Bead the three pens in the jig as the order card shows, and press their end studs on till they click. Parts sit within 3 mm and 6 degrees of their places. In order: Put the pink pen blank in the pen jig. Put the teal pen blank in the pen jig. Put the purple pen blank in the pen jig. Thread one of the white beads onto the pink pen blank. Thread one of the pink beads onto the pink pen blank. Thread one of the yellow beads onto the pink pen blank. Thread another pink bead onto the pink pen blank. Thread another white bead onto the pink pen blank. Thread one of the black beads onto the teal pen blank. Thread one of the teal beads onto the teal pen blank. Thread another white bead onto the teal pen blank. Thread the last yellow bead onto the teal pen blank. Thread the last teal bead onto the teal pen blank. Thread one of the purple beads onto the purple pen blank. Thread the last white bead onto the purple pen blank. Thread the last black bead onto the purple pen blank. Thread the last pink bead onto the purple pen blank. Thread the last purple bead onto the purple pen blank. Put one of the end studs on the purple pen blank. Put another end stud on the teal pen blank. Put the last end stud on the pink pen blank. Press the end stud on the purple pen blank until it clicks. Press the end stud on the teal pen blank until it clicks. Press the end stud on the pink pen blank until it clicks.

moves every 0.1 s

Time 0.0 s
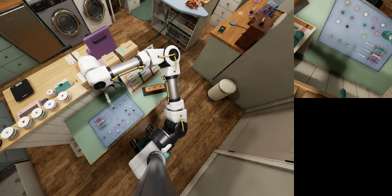C569 R441661313500600500426500433175t500404700i583548700m417548700e527603340

R500499498t500502500i498499500m502499500
Rt500505500i495497501m505497501
Rt500522506i480488506m520488506
Rt500523506i480488506m520488506
Rt500523505i480488505m520488505
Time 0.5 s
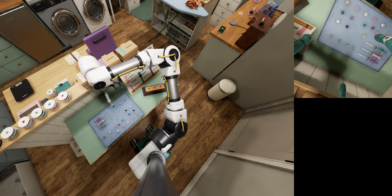C569 R441661313500600500426500433151t500418703i571541703m429541703e527603340

Rt500523503i480489503m520489503
Rt500521502i479489502m521489502
Rt500517500i480489501m520489501
Rt500511498i480488499m520488499
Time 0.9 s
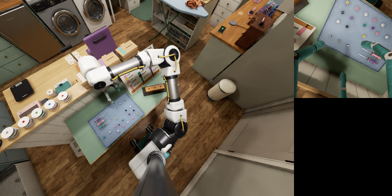C569 R441661313500600500426500433091t500448708i545526708m455526708e527603340

Rt500508498i480488498m520488498
Rt500509498i480488497m520488497
Rt500509497i482490496m518490496
Rt500509497i487493496m513493496
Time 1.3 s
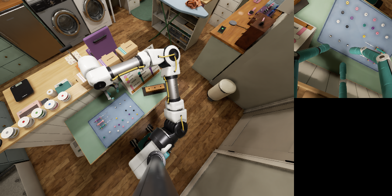C569 R441661313500600500426500433039t500462704i517510704m483510704e527603340

Rt500508497i491495496m509495496
Rt500508497i495497497m505497497
Ri497498498m503498498
hold
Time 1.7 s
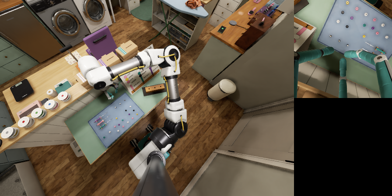C569 R441661313500600500426500433018t500473700i508505700m492505700e527603340

R500498497
hold
hold
hold
hold
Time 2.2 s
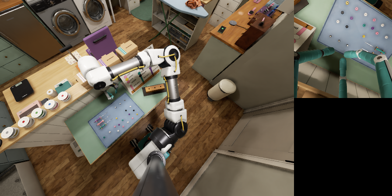C569 R441661312500600500426500433017t500473700i508505700m492505700e527603340

B497502500
B491507500
B482514500
B473521500
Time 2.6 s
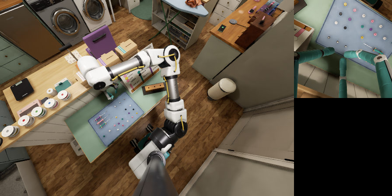C570 R440661311500600499426499433017t500473700i508504700m492505700e525603337

B465528501
B459533501
B454536500
B451538500
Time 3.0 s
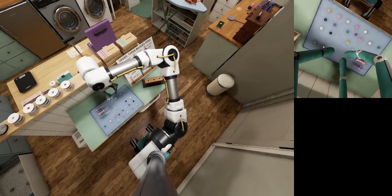C570 R440661311500600500426500433017t500473700i508504700m492505700e525602338

B449539500
B449539500
B451537501
B454535501
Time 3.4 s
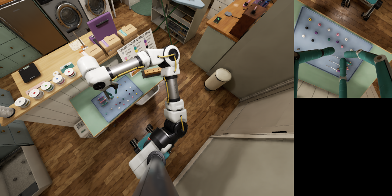C569 R441661312500600500426500433017t500473700i508504700m492505700e526603340

B459532500
B466527500
B474520500
B482514500
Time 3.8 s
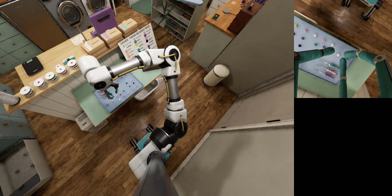C569 R442661313500600500426500433017t500473700i508505700m492505700e528603342

B490507500
hold
hold
hold
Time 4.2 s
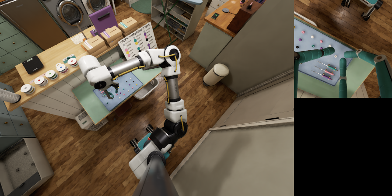C569 R442661313500600500426500433017t500473700i508504700m492504700e528603341

hold
hold
hold
hold
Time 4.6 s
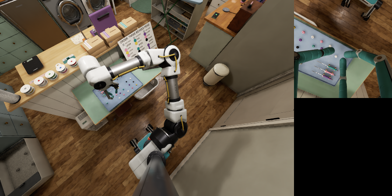C569 R441661312500600500426500433017t500473700i508504700m492504700e527603340

hold
hold
R497503501500497501500
R493508504500493502500
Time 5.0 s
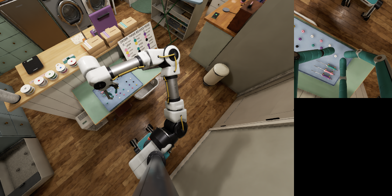C569 R440662313499600500427499431017t500473700i508504700m492504700e527603340

R488516509500488503500
R484521513501484505500
R481525516501481506500
R480526517501480506500
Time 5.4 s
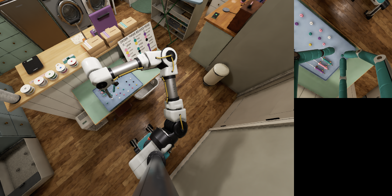C569 R434670318494600499443496418017t500473700i508504700m492504700e525610344

R479527517500479506500e497525511
R478528517501479506500e499524510
R478528517501479507500
R479527517501479507500
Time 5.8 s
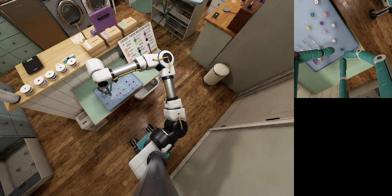C569 R426680324487599497468493406017t500473700i508504700m492504700e524619347

R479527518501479507500
R479527518501479506500
R478527518501479506500
R478527518501479506500
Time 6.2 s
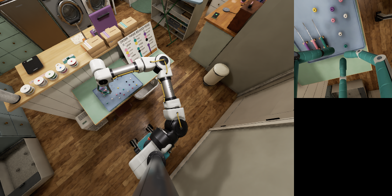C569 R417691331481598493495491401017t500473700i508504700m492504700e522628350

R478528518501479507500e493523504
R479528518501479507500
R479527518501479507500
R479528518501480506500
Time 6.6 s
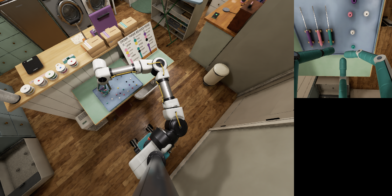C569 R409701338476596487522492403017t500473700i508504700m492504700e518637351

R478527518501480507500
R478527518501479507500
R478527518501479507500
R478527518501479506500
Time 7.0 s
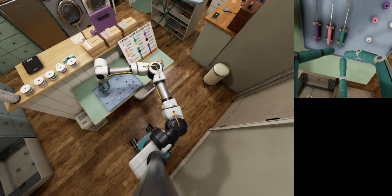C570 R400712345473594480548495412017t500473700i508504700m492504700e513646350

R479526517501480506500e477520493
R481524516501482506500e477518492
R485519512501486505500e480514493
R489513508501490504500
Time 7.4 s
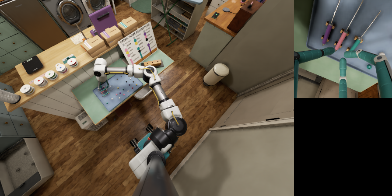C570 R394720350472592474566499424017t500473700i508504700m492504700e505652347

R494507504501494502500
hold
hold
hold
hold
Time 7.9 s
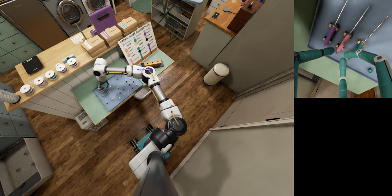C570 R393721351472592474568500427017t500473700i508504700m492504700e503654346

R500506499
R501515499
R501523499
R501524499
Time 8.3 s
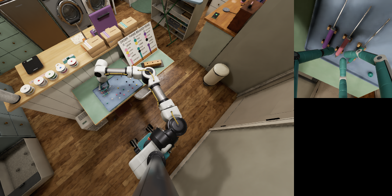C569 R393725351471592474568500427017t500473700i508504700m492504700e503656347

R500520499
R499513500
R499507500
hold
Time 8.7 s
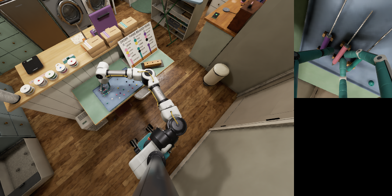C570 R393732351471592474568500427017t500473700i508504700m492504700e503660346

hold
hold
Rt500506500i495497500m505497500
hold
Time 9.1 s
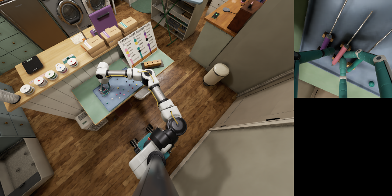C570 R393733351471592474568500427012t500476700i506503700m494503700e503660346

Rt500506500m505497500
Rt500506499i499499499
Rt500506500m503499499
Rt500506500
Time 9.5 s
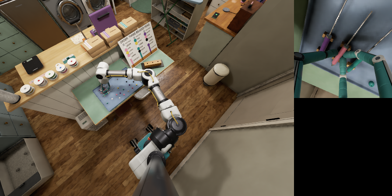C570 R393732351471592474568500427008t500482700i506503700m495503701e503660346

Rt500504499i491495497m508495497
Rt500511495i482490492m518489491
Rt500517492i474485487m526484486
Rt500519493i474485487m526485486
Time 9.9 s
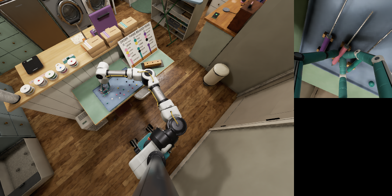C570 R393732351471592474568500427004t500484698i505502700m497501700e503660346

Ri474486486
Rt500517494
hold
hold
R500490498
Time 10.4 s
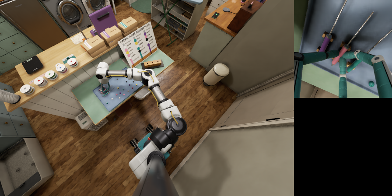C570 R393732351471592474568500427003t500484698i504502700m497501700e503660346

R502480499e499489501
R508471503502499499500e504483502
R517470507504498497500e510481504
R531475514508497495500e518482507
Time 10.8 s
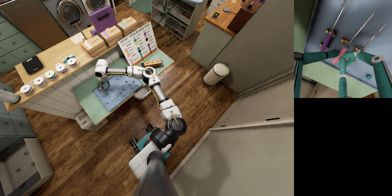C570 R394726352472593475569501427003t500484698i504502700m497501700e505654347

R543483519511497492500e526484509
R551487524513496491500e531484510
R554490524513496490500e532486509
R553490525514496490500e531488508
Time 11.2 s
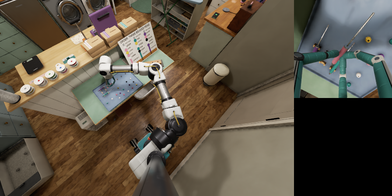C570 R413720362483598489573505431003t500484698i504502700m497501700e516648351

R553490525514496490500e532487506
R554490524514495490500
R554490525514495491500
R554491524514496490500
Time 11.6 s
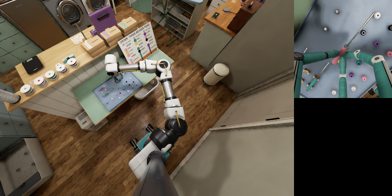C570 R433717374494600506577509437003t500484698i504502700m497501700e529644354

R553491524514496490500e533492502
R553491524514496490500e533492501
R553491524514496491500e535493500
R554491524514496490500
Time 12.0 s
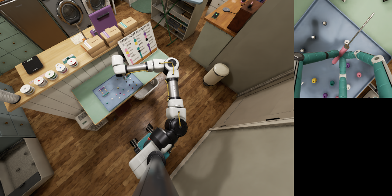C570 R453714384505597524581510443003t500484698i504502700m497501700e541641354

R553491525514496490500
R554492524514496490500
R554492525514496490500
R554492524514496491500
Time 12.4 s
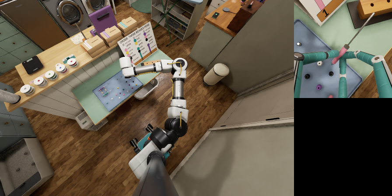C570 R471711394513591539585511448003t500484698i504502700m497501700e555641354

R554492525514496490500
R554493525514496490500e540504491
R554493525514496490500
R554492524514496491500
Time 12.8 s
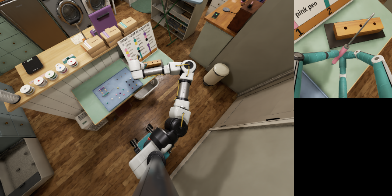C570 R491708405520581555589509455003t500484698i504502700m497501700e569643351

R554493524514496491500
R553495527514496490500
R551498530515496490500
R546502533515495490500
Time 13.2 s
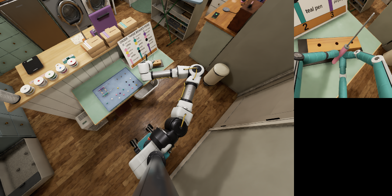C570 R513705418526565571592506462003t500484698i504502700m497501700e583648346

R540507535515495491500
R533510537514496491500
R526513537512497492500e507508496
R518512530510497494500e500505500
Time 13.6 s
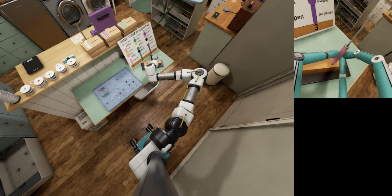C570 R526708433528549583594502467003t500484698i504502700m497501700e589652342

R511509522507497496500
R505505511504498498500
R501501504502499499500
hold
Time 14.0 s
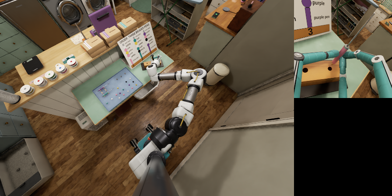C570 R529711439528543586595500469003t500484698i504502700m497501700e589653342

hold
hold
R500498498
hold
R500497498
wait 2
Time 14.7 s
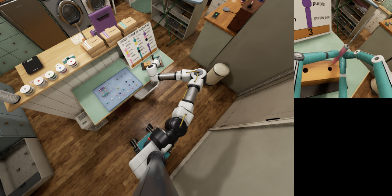C570 R529710439528542586595500469003t500484698i504502700m497501700e589653342

hold
R500504497499500499500
R499509496499500498500
R499513496499500498500
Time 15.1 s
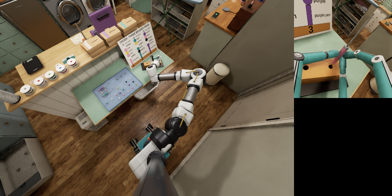C570 R529713439528543586595498469003t500484698i504502700m497501700e589653343

R499512497
R500511498
R500511498
R500512498
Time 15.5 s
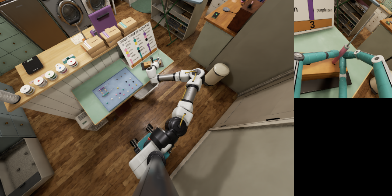C570 R529717439529543586595498469003t500484698i504502700m497501700e587654343

R500512499
R500508499t500511497i482490491m519490491
R500503498
hold
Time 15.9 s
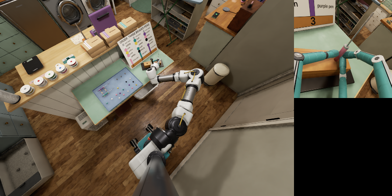C570 R529721439529543586595498469004t500484698i504502700m497501700e586655344

hold
hold
Rt500493500i503502500m496503500
Rt500494499
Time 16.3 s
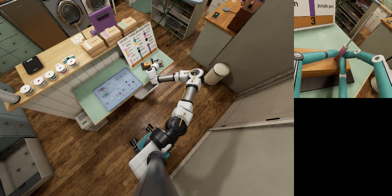C570 R529721438529543586595498469005t500482699i505502700m496502700e587655344

hold
Rt500493500
Rt500495501
hold
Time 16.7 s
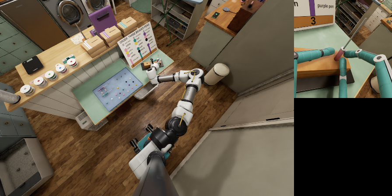C570 R529721438529543586595498469016t500473698i507504700m493504700e587655344

Rt500500501
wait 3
R498496494
R497492487
R494487478
